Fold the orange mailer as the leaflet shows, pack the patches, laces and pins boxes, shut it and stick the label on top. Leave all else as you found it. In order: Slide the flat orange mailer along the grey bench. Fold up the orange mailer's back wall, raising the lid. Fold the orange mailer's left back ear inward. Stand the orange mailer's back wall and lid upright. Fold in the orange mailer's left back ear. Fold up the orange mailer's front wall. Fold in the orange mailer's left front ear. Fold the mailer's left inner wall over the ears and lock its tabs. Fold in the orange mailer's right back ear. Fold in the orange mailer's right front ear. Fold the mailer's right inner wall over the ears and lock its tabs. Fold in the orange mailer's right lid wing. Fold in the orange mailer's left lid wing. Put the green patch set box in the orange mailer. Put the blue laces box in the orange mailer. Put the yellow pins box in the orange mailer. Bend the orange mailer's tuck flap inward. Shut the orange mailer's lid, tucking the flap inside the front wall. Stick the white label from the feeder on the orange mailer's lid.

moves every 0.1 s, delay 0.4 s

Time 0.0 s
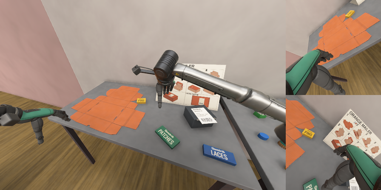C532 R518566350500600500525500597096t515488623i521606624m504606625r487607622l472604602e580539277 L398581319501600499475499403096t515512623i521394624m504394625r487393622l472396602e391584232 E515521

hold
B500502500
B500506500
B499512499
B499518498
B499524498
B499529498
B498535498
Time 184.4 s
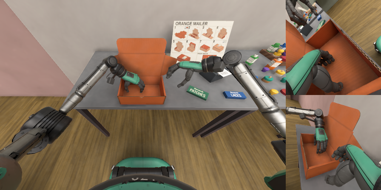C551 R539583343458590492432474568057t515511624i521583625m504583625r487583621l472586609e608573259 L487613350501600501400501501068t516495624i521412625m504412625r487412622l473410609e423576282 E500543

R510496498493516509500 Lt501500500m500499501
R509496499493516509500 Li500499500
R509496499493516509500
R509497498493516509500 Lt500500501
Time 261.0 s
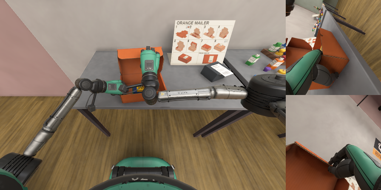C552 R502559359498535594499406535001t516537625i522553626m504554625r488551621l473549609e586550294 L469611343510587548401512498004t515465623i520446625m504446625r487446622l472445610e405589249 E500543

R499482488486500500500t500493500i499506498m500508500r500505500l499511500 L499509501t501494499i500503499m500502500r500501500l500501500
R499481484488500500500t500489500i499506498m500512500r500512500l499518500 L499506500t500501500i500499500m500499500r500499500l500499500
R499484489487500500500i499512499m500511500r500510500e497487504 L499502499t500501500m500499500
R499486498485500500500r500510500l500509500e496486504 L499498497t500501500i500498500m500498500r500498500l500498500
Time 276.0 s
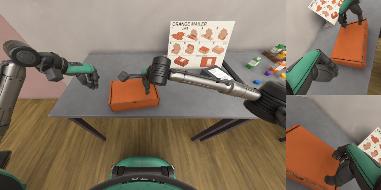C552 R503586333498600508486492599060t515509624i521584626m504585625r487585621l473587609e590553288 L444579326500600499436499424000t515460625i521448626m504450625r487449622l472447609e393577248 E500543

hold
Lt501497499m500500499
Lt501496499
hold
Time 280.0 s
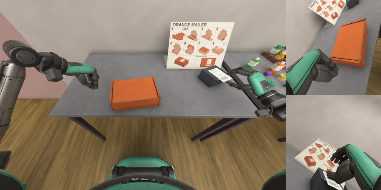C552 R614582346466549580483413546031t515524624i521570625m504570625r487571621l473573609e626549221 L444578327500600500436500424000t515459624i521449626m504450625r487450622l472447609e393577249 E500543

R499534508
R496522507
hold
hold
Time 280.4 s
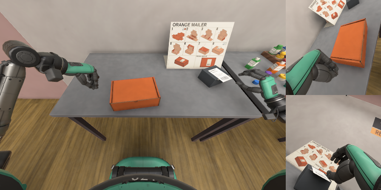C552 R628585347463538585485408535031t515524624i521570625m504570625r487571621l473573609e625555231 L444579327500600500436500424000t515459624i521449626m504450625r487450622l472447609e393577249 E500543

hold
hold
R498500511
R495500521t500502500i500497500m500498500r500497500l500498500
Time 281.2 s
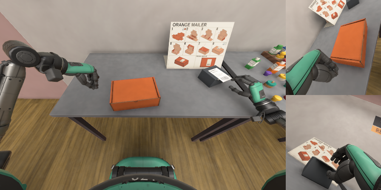C552 R628596351463537585485407534031t515524624i521570625m504570625r487571621l473573609e621564237 L444579327500600500436500424000t515459624i521449626m504450625r487450622l472447609e393577250 E500543

Rt500504500i500495500m500496500r500495500l500495500
Rt500504500i500495500m500495500r500495500l500495500
Rt500504500i500495500m500495500r500495500l500495500
Rt500504500i500495500m500495500r500495500l500495500
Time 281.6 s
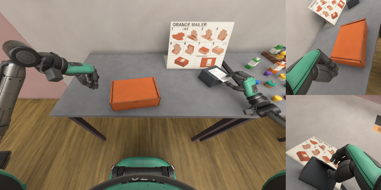C552 R625596359463536585485407533022t515528624i521565625m504565625r487565622l473568609e618567243 L444579327500600500436500424000t515459624i521449626m504450625r487450622l472447609e393577249 E500543

Rt500504500i500494500m500495500r500495500l500495500
Rt500504500i500494500m500495500r500495500l500495500
Rt500504500m500495500r500496500l500495500
Rt500504500m500496500
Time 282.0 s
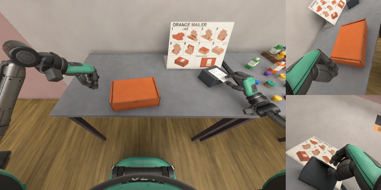C552 R625596359463537585485407533012t515533624i521559626m504560625r487559622l473562609e617567244 L444579327500600500436500424000t515459624i521449626m504450625r487450622l472447609e393577249 E500543

R499500500t500502500i500497499m501500500r500496500l500495500
Rt500506498i500494498m500500499r500495500l500495500
Rt501510496i500493497m500498498r500496500
Rt501512495i499492497r501497499
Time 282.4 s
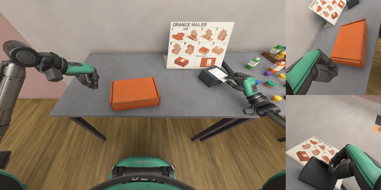C552 R625596359463537585485407533001t515537624i521553626m504553625r487552622l473555609e618567244 L444579327500600500436500424000t515459624i521449626m504450625r487450622l472447609e393577249 E500543

Rm500497499r501497498
Rt501512496
hold
Rr500498499
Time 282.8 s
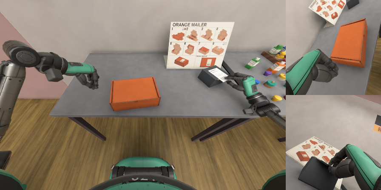C552 R625596359463536585485407533000t515538624i521551626m504552625r487549623l473549609e618567244 L444579327500600500436500424000t515459624i521449626m504450625r487450622l472447609e393577249 E500543

Re503493502
R500499500
R500492500e507488499
R500484500
R500475500
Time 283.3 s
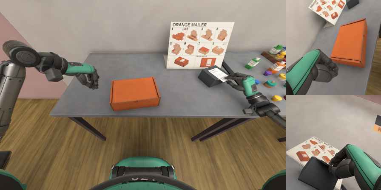C552 R625596359463536585485407533000t515538624i520551626m504551624r487549622l473549609e617567244 L444579327500600500436500424000t515459624i521449626m504450625r487450622l472447609e393577249 E500543

R501469499
R501463499
R499460499
R490465498
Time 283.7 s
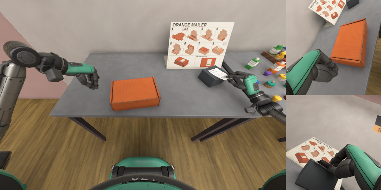C552 R625592360463537585485407533000t515540624i520551626m504551625r487548621l473549609e620563243 L444579327500600500436500424000t515459624i521449626m504450625r487450622l472447609e393577249 E500543

R477474496500501500500
R462485494501502500500
R450493492501503500500
R444499491500503500500e505476493
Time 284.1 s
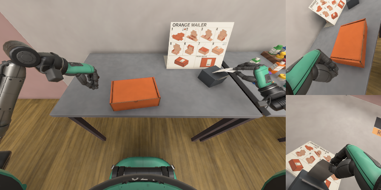C552 R625577359463537585485407533000t515540624i520551626m504552625r487547621l473549609e625554239 L444579327500600500436500424000t515459624i521449626m504450625r487450622l472447609e393577249 E500543

R442501490499503500500
R443501490500503500500
R446500489500503500500
R445499489500503500500t502509497e490537485
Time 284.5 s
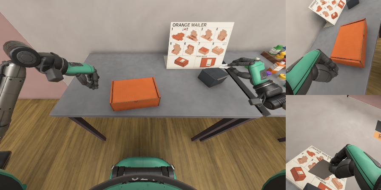C552 R611572357465536587486407533000t515540624i520551626m504552625r487547621l473549609e628543233 L444579327500600500436500424000t515459624i521449626m504450625r487450622l472447609e393577249 E500543

R444500490500503500500e485544487
R443500490500503500500e477553488
R443500490500503500500e468559489
R443500490500503500500e461559491
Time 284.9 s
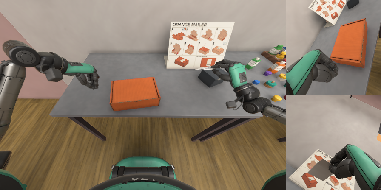C552 R586572352470537588488407535000t515540624i520551626m504552625r487547621l473549609e627547228 L444578327500600500436500424000t515459624i521449626m504450625r487450622l472447609e393577249 E500543

R443499490501502500500e462549498
R443499490501502500500e471533506
R443500491500503499500
R444500491500503499500
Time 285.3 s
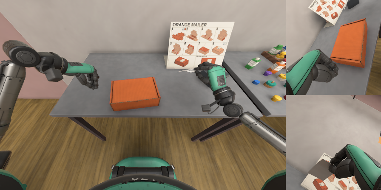C552 R563572348474537589490407536000t515540624i520551626m504552625r487547621l473549609e618568222 L444579327500600500436500424000t515459624i521449626m504450625r487450622l472447609e393577249 E500543

R444500490500503499500
R444500490500503500500m501496498
R444499490500503500500
R444500490500503500500
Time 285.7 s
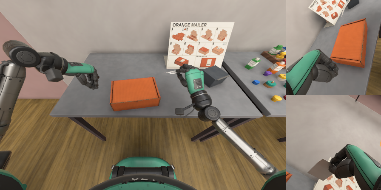C552 R539571344478537590491407536000t515540624i520551626m504552625r487547621l473549609e605584224 L444579327500600500436500424000t515459624i521449626m504450625r487450622l472447609e393577249 E500543

R444500490500503500500
R443500490500502500500
R445499491500502500500
R462499493
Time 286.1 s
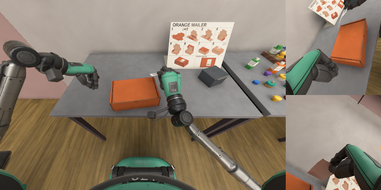C552 R517571340482537591493407536000t515540624i520551626m504551625r487547621l473549609e592594231 L444579327500600500436500424000t515459624i521449626m504450625r487450622l472447609e393577249 E500543

R483499497
R498500499500500500500
hold
hold
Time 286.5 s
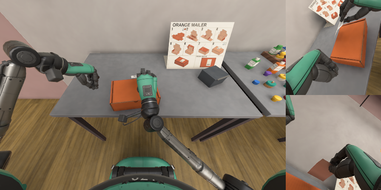C552 R494571336486537592495407536000t515540624i520551626m504551625r487547621l473549609e571602234 L444579327500600500436500424000t515459624i521449626m504450625r487450622l472447609e393577249 E500543

R505504501
R509509502499500500500
R508513501
R503513500 L503499501
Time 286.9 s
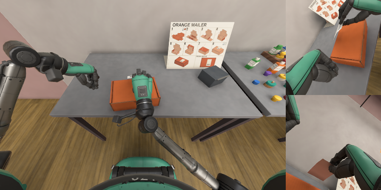C552 R492571335486537592495407536000t515540624i520551626m504551625r487547621l473549609e567602235 L444579327500600500436500424000t515459624i521449626m504450625r487450622l472447609e393577249 E500543

R500512498 L513499505500503500500
R500511497 L525499510500506500500
R501509496 L539499515500509500500
R502508495 L547499518500510500500
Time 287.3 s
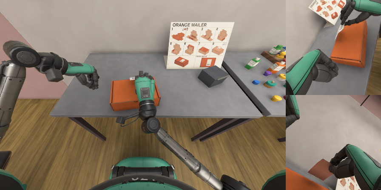C552 R495575336486537592495407537000t515540624i520551626m504551625r487547621l473549609e570602234 L444579327500600500436500424000t515459624i521449626m504450625r487450622l472447609e393577249 E500543

R501508494 L551498520501511500500t500497499
R501508493 L551498520501511500500
R501508494 L551498519501511499500
R501508495 L551499519500511499500t501496499
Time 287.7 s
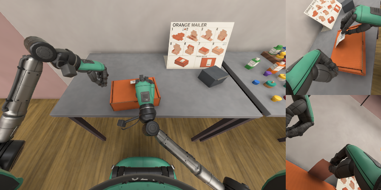C552 R495579335486537592495407537000t515540624i520551626m504551625r487547621l473549609e571602233 L454578331500600499430499429000t515459624i521449626m504450625r487450622l472447609e397577258 E500543

R501508495 L548501519500511499500
R501509495 L543504517501510499500
R500508496 L531513512501507499500
R500506497 L519521507
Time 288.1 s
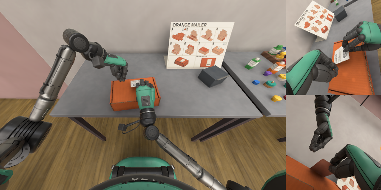C552 R495582332486537592495407537000t515540624i520551626m504551625r487547621l473549609e573601231 L477578340500600500418499442000t515459624i521449626m504450625r487450622l472447609e410576273 E500543

L508527503
L502527501
R500500500 L499522500
L499515499
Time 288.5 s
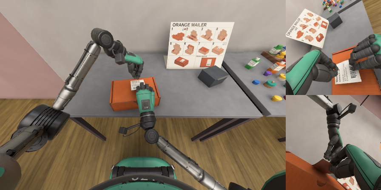C552 R496586330486537592495407537000t515540624i520551626m504551625r487547621l473549609e574601229 L492581346500600499412499453000t515458624i521449626m504450625r487450622l472447609e422574282 E500543

L500511499
L500510500
L500510500t501497499
L499509499
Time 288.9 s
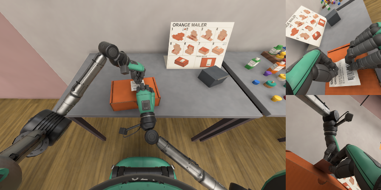C552 R496586330486537592495407537000t515540624i520551626m504551625r487547621l473549609e575601229 L494591346500600500412500453000t515458624i521449626m504450625r487450622l472447609e422578279 E500543

Lt501490496i499505498m501503499
Lt502482493i499509496m501504498
Lt503480492i499511495m500505498
L499510499m500504498
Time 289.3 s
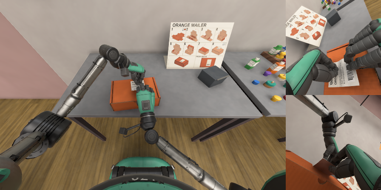C552 R496587330486537592495407537000t515540624i520551626m504551625r487547621l473549609e575601230 L494592347501600501412501453000t515459624i521450626m504450625r487450622l472447609e422579279 E500543

L499512498
L499513498i498510496
L499514498499501502500
L499515498
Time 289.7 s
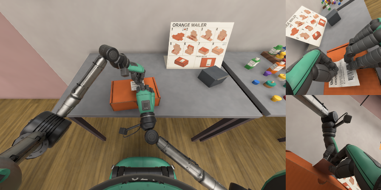C552 R496586330486537592495407537000t515540624i520551626m504551625r487547621l473549609e575601229 L494593347501600501412502452000t514456623i522450625m504451625r487450622l472447609e422579278 E500543

Lt504483493
hold
hold
Rt501504499i500497499m500498499
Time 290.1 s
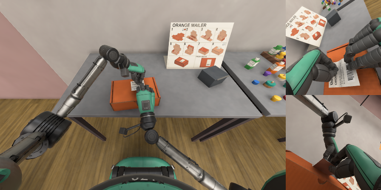C552 R496587331486537592495407537000t515540624i520551626m504551625r487547621l473549609e575601230 L494593347502600501412502453000t513456623i521450625m504451625r487450622l472447609e422579279 E500543

Rt500501500i500499500m500499500
Rt500499500i500501500m500501500r500501500l500501500
Rt500498500i500502500m500502500r500502500l500502500
Rt500498500i500504500m500503500r500503500l500503500
Rt500498499i500506501m500503500r500504500l500504500
Rt500493499i500514499m500508500r500507500l500508500
